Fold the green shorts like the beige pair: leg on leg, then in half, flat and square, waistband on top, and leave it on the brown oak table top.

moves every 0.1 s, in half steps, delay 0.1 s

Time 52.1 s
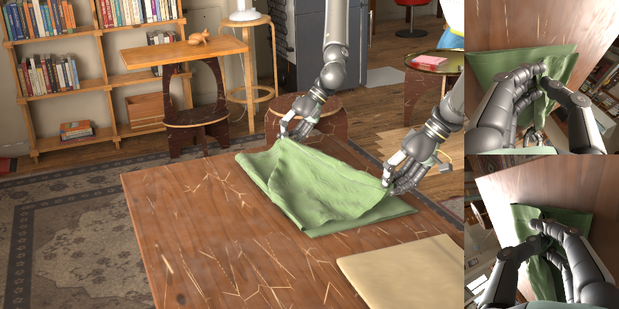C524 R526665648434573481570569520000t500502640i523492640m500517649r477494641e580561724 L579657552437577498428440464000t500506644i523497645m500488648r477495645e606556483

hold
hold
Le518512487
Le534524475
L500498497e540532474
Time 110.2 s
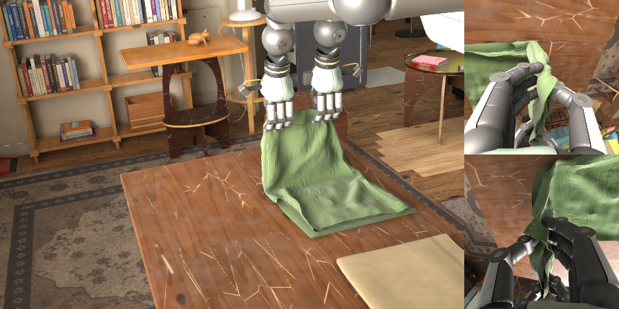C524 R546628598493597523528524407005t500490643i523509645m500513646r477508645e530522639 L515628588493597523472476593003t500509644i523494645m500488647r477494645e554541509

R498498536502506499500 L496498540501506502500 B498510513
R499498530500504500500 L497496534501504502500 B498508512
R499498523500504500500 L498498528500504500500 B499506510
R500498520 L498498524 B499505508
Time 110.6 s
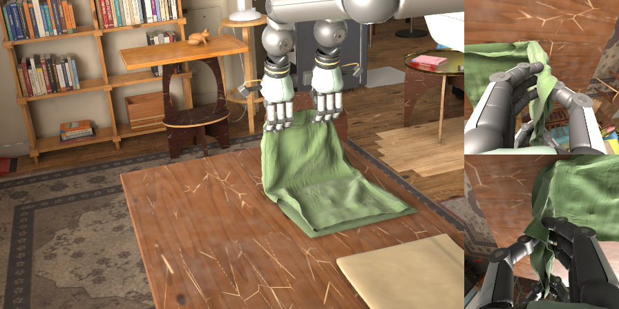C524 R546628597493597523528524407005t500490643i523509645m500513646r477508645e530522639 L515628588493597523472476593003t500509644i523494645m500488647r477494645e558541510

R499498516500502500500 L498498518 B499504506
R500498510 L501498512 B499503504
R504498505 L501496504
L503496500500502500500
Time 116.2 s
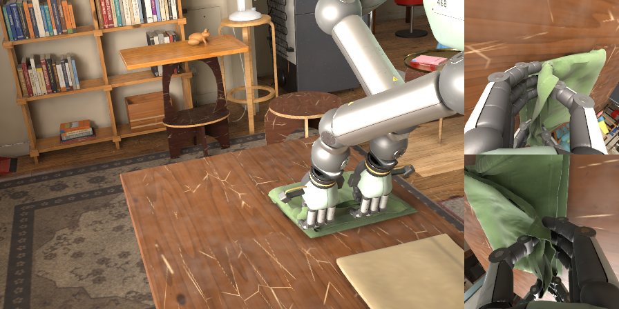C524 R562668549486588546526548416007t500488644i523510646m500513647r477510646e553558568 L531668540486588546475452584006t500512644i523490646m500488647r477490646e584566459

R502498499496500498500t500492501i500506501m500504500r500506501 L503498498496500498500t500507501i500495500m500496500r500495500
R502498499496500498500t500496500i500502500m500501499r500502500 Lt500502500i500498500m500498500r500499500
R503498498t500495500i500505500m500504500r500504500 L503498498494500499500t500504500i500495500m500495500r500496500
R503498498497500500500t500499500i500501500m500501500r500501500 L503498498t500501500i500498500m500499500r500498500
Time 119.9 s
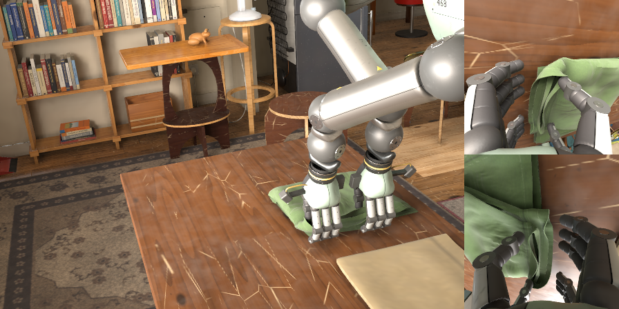C524 R564671542492596525528526408051t500465645i523534647m500534647r477534647e545557576 L533670533492596526472473592050t500534645i523466647m500466647r477466647e578562464

R508498487490500497500t500504500m500495500r500496500 L505498486490500497500t500497500r500504500
R505498486490500497500t500502500i500499500m500499500r500499500 L507498485492500499500i500501500m500501500r500501500
R507498485490500497500t500506499i500498500m500497500r500498500 L507496485490500497500t500493499i500502500m500503500r500503500
R507496485490500497500t500502500i500497500m500497500r500497500 L507496485490500497500t500497500i500503500m500503500r500503500
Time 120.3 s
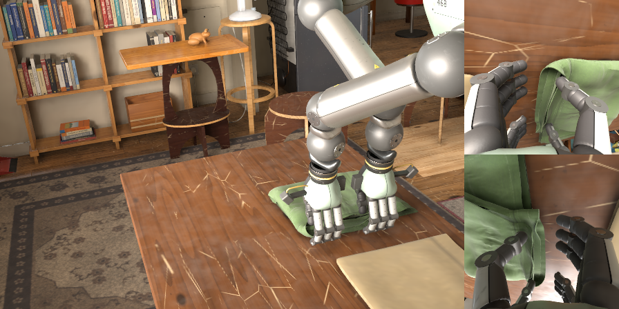C524 R565671539494598519528520406043t500469645i523530647m500529647r477529647e544557578 L534670530494598519471480594042t500531645i523470646m500471647r477471647e577561465

R507496485490500497500t500505500i500495500m500495500r500495500 L507496485490500497500t500496500i500505500m500505500r500505500
R506496484490500497500i500495500m500496500 L507496485492500499500t500501500i500501500m500501500r500501500
R507496483493500497500i500499500m500498500r500499500 L507494483492500499500t500496500i500501500m500502500r500502500
R507494483494500499500t500501500i500499500m500499500r500499500e500506503 L509494481t500499500i500501500m500502500
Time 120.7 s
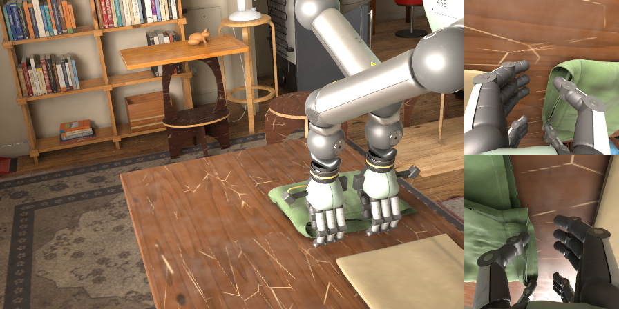C524 R566670535496599512529513405034t500473645i523526647m500525647r477526646e543557580 L535670526496599513471487595035t500527645i523474646m500474647r477474647e576559466

R509494481494500499500t500502500i500499500m500499500r500499500e501514502 L509492481496500498500t500498500
R509492481496500498500t500506498i500496499m500496499r500497499e501514504 L508492480493500497500t500495499i500504499m500504499r500504499
R507486483494500499500t500500501i500499500m500499500r500499500 L507486483492500499500t500501500i500499500m500501500r500501500
R505480486492500499500t500499500 L507482485492500499500t500501500i500501500
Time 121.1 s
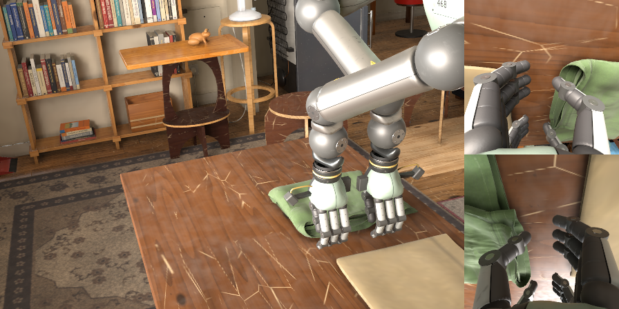C524 R568669530498600509529509405030t500476644i523524646m500524646r477524646e543559580 L537668521498600509471491595030t500525644i523475646m500476647r477476646e576557465

R505474489492500499500 L506474488493500497500m500499500
R503470493494500499500m500501500 L505470494495500496500m500499500
R502464496496500498500t500499500 L502462496494500499500
R504458499496500498500 L502458499494500499500
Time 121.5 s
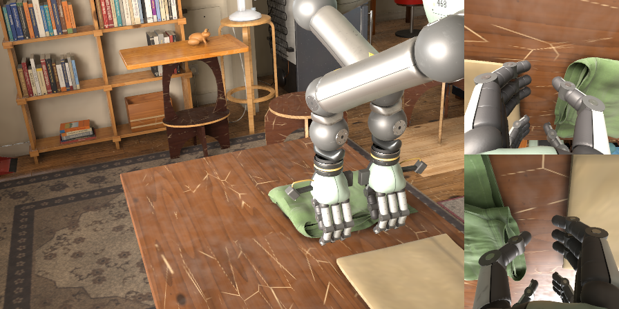C524 R568664527498600504529504404030t500475645i523524646m500523647r477524646e542557582 L538664518499600504471496596031t500525644i523476646m500477646r477476646e576554464

R502456503494500499500e487462512 L502456503496500498500
R501454504494500499500e487458512 L500454507496500498500
R501460504 L502460506
R501468504 L501468504
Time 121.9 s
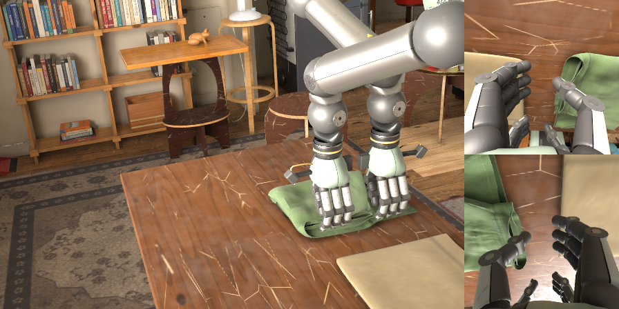C524 R569655527499600500529500404031t500475645i523524646m500524646r477524646e539549584 L538654518500600501471499596031t500525644i523476646m500476647r477476646e575548465

R500482503 L501480502
R501494502
hold
hold
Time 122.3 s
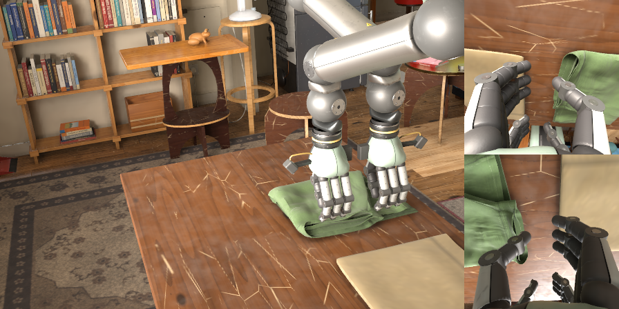C524 R569651527500600500529500404031t500475645i523524646m500524646r477524646e538547585 L537650518500600500471500596031t500525644i523476646m500476647r477476646e575546464

R495500523503500500500 L495500523501500502500
R485500545506500501500 L488502545504500502500
R479502557507500503500 L483504559507500503500
R476506562507500503500 L481506563507500503500
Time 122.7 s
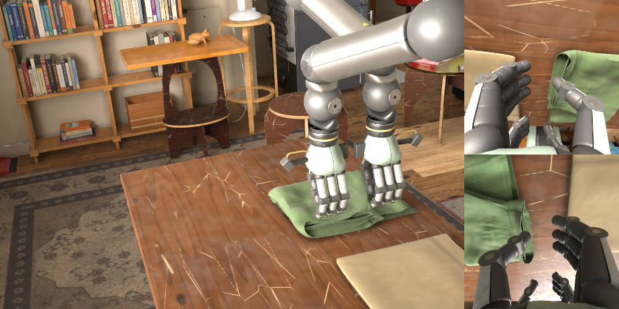C524 R566651533499600503529503404031t500475645i523524646m500524646r477524646e537547588 L536651524499600503471497596031t500525644i523476646m500476647r477476646e573547467

R477508564507500503500 L481510566508500501500e481512538
R478510562510500503500 L481512563510500503500e482516537
R482516560510500503500 L482516560511500505500e486516532
R483520554510500503500 L484520553511500505500e488522531
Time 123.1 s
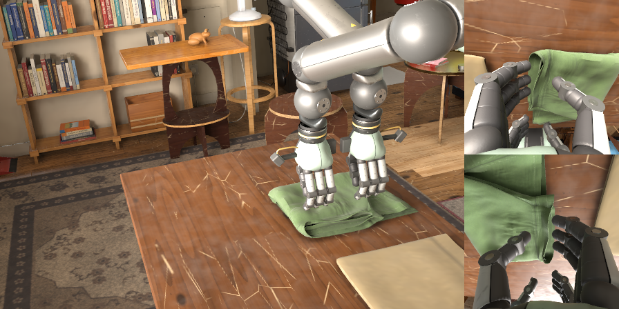C524 R561654546497600509529509405031t500475645i523524646m500524646r477524646e533546595 L531653538498600509471491595031t500525644i523476646m500476647r477476646e569550475

R483524549512500503500 L488526548511500505500e493528525
R486526539512500503500 L489528540511500505500e497528517
R491530531510500503500 L492530533510500503500e499530516
R492530523510500503500 L493530525510500503500
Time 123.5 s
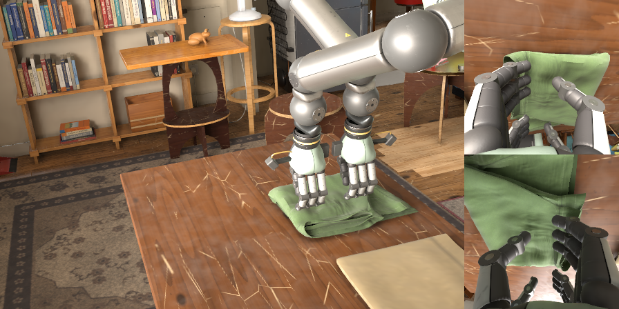C524 R557659556495598517529517406031t500475645i523524646m500524646r477524646e533548598 L528659547495598517471483594031t500525644i523476646m500476647r477476646e568554480

R494530516510500503500 L497530517510500503500
R498530511508500504500 L500530510508500504500
R499526506507500503500 L501530504508500504500
R503522500506500501500 L501524502
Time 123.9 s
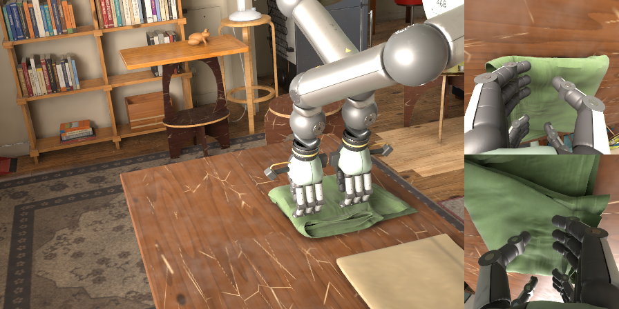C524 R556666560493597523528524407031t500475645i523524646m500524646r477524646e534553595 L527666551493597523472476593031t500525644i523476646m500476647r477476646e569560481

R503518498 L504518495503500500500
R505512494 L504510492
R506506488 L506506488
R507502485e507496483 L508502487
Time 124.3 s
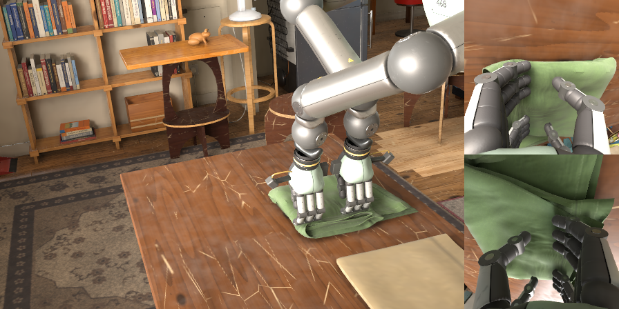C524 R557670558493597525528526408031t500475645i523524646m500524646r477524646e536556592 L527670550493597525472474592031t500525644i523476646m500476647r477476646e570563479

R506500484e507496483 L507502485
R507500483 L506500484
R507502483 L507500483
R507502483 L507502483
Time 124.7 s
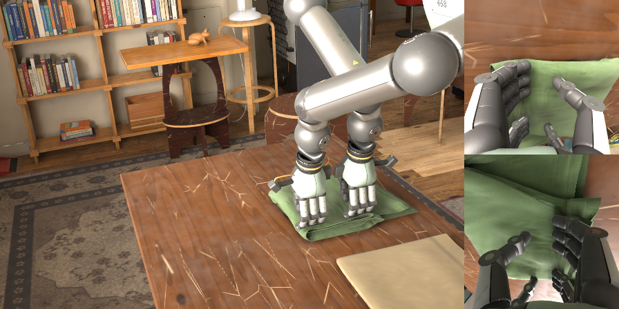C524 R558670555493597525528526408031t500475645i523524646m500524646r477524646e537556589 L528670546493597525472474592031t500525644i523476646m500476646r477477646e571563477

R508500484 L507502483
R507500485 L507502485
R507500485 L507500485r500498500
R506500488 L506500488
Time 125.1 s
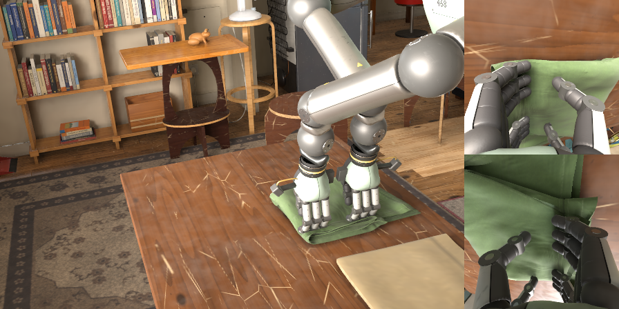C524 R559671551493597525528526408031t500475645i523523646m500523646r477523646e539557586 L529671543493597525472474592031t500525644i523476646m500476646r477477646e573563474

R505500489m500501501r500501501 L506500488
R505502489i500502501 L505502489r500498501
R506502491r500502501 L505500489
R504500492m500502500 L504500492m500499500
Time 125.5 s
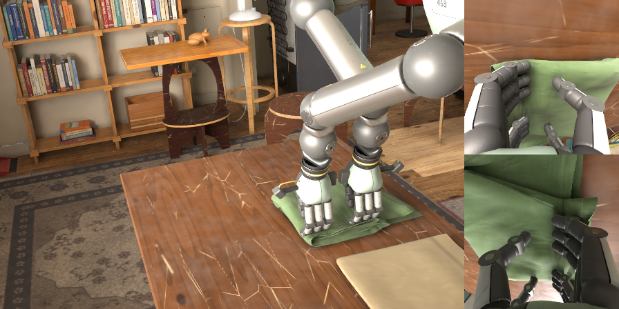C524 R559671549493597525528526408031t500475645i523523646m500523647r477523647e541558584 L530671540493597525472474592031t500525644i523476646m500476646r477477646e574563472

R504500492r500502500 L504500492r500497501
R504502492 L504502492
R504502492 L504502492m500499501
R504500492i500503500r500503500 L504500492
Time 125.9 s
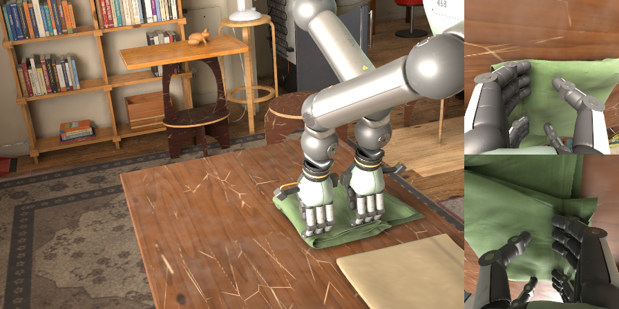C524 R560671547493597525528526408031t500475645i523523647m500523646r477523646e542558582 L531671538493597525472474592031t500525644i523476646m500477646r477477646e575563470

R506500491 L505500489
R506500491m500503501r500503501 L505500489m500498500
R506498488 L505498489r500496501
R505494486i500503501r500503501 L506496488
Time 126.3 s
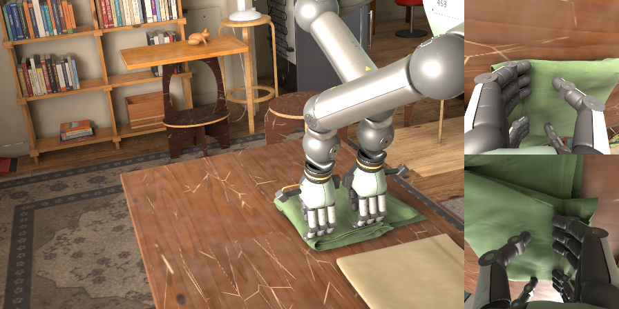C524 R561671545493597525528526408031t500475645i523524646m500524647r477524646e543558581 L531671536493597525472474592031t500525644i523476646m500476647r477477646e576562468

R505490486 L505490486
R505484486 L505484486
R505476486 L505476486
R506470488i500499500m500500499r500499500 L506470488m500501500
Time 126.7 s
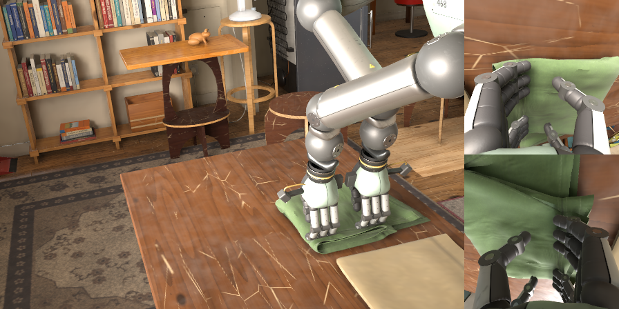C524 R562669541493597525528526408033t500475645i523526647m500525647r477526647e544558578 L532669533493597525472474592032t500525644i523476646m500475647r477474647e577561465

R506468491497500500500m500499500 L506468491497500500500r500501500
R505468494492500499500 L504466495493500497500r500502499
R502464496489500498500m500499500 L503464493488500497500
R503460493488500497500e480468524 L503460493488500497500
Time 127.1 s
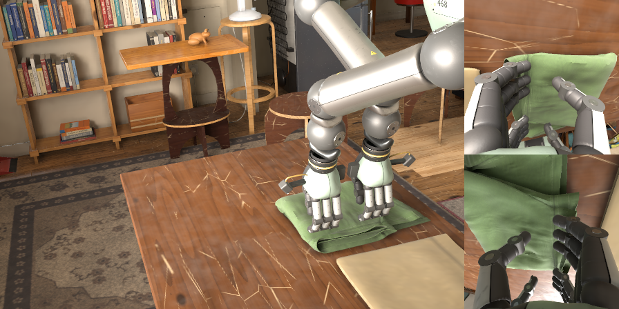C524 R563662539493598521528522407032t500475645i523525647m500525647r477525647e543554579 L533662530494597522471477593032t500525644i523476646m500476647r477475647e578557463

R503458490486500495500e482456520 L504456492486500495500r500501500
R506458488486500495500e487452512 L506454491486500495500
R506462491488500497500e487460517 L506460491488500497500
R505470494490500497500e488480518 L505470494490500497500
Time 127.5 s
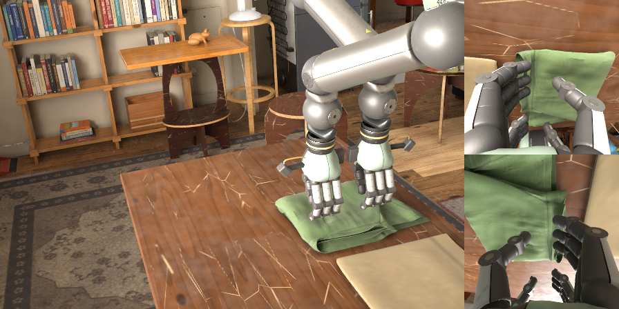C524 R563653536496599512529512405032t500475645i523525647m500524647r477525647e539545583 L534653528496599512471487595031t500525644i523476646m500476647r477476647e575549465

R503482498 L503480498
R501494502 L503494500497500500500
hold
hold
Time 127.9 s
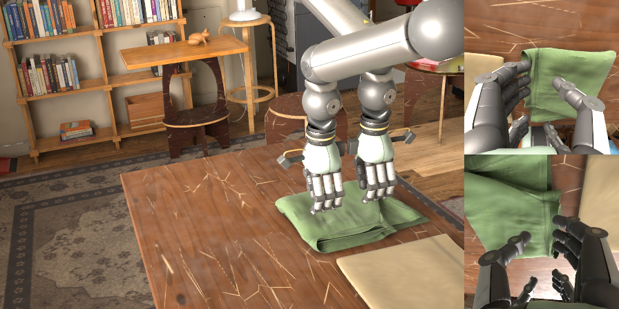C524 R563650535497600508529509405032t500475645i523525647m500524647r477525647e537542586 L534650527497600509471491595031t500525644i523476646m500476647r477476647e574546466

R502492503t500498501i500501500m500502500r500501500 L500492500t500503500i500498500m500498500r500498500
R503486508 L502484499
R501480512t500495500i500505500m500505500r500505500 L502480499t500506500i500495500m500495500r500495500
R499478513497500500500t500499500i500501500m500501500r500501500 L503480498499500498500t500502500i500498500m500498500r500498500
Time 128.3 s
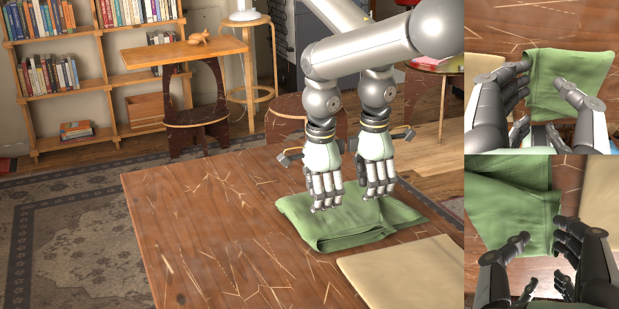C524 R564648536497600509529509405035t500473645i523525647m500526647r477525647e537541586 L534648526497600509471491595035t500527644i523474646m500474647r477474647e574546466

R499478516t500496500i500503500m500503500r500503500 L504478495t500504500i500496500m500495500r500495500
R497478517t500499500i500501500m500501500r500501500 L504476495t500502500i500498500m500498500r500498500
R498476518t500495500i500504500m500504500r500504500 L504474495498500501500t500505500i500495500m500495500r500495500
R500474520t500499500i500501500m500501500r500501500 L504474492t500502500i500498500m500498500r500498500
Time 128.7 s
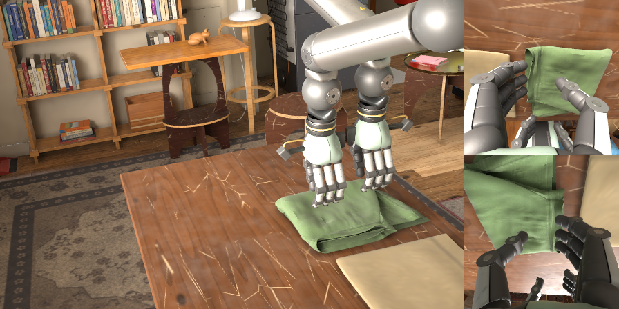C524 R563644539498600507529508405040t500470645i523528647m500529647r477528647e535538590 L534644525498600508471492595043t500531644i523471646m500470647r477470647e575543465

R496474522499500498500t500496500i500504500m500503500r500504500 L505474489497500500500t500505500i500495500m500496500r500496500
R494474526t500499500i500501500m500501500r500501500e489468530 L505474489t500502500i500498500m500498500r500498500
R492474530497500500500t500496500i500504500m500504500r500504500e492462530 L506472488t500505500i500495500m500495500r500495500
R492474533t500499500i500501500m500501500r500501500 L508474484499500498500t500502500i500499500m500498500r500498500
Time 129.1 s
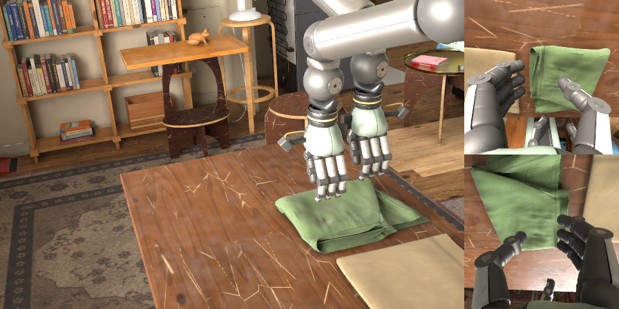C524 R562638544498600506529507405046t500468645i523531647m500531647r477531647e533533595 L535638522498600507471493595050t500534644i523467646m500467647r477467647e576539463

R491474536t500496500i500504500m500504500r500504500 L509474481t500505500i500496500m500496500r500496500
R489472540t500499500i500501500m500501500r500501500 L508472484t500502500i500498500m500499500r500499500
R489474543t500495500i500504500m500504500r500504500 L509474481497500500500t500505500i500495500m500495500r500495500
R485474545497500500500t500498500i500501500m500501500r500501500 L509474479t500502500i500498500m500498500r500498500e510468490
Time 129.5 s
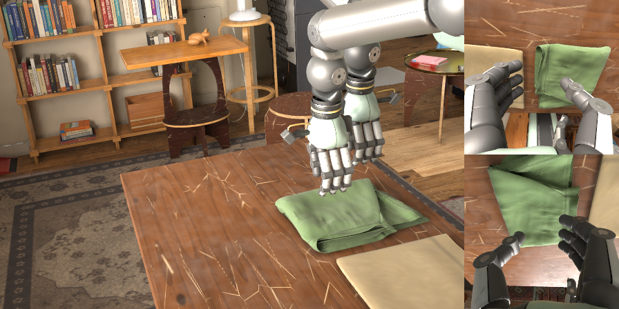C524 R559633552498600506529506405051t500465645i523534647m500534647r477534647e531528604 L537633518498600506471494595056t500538644i523464646m500464647r477464647e579536459

R485476551t500495500i500504500m500504500r500504500 L512474476t500505500i500496500m500495500r500495500
R484476553t500499500i500501500m500501500r500501500 L513474473497500500500t500502500i500499500m500499500r500499500
R483476554t500496500i500504500m500504500r500504500 L513476473t500505500i500496500m500496500r500496500e513474491
R481478556499500498500t500499500i500501500m500501500r500501500 L512478469499500498500t500502500i500498500m500499500r500499500e518464487
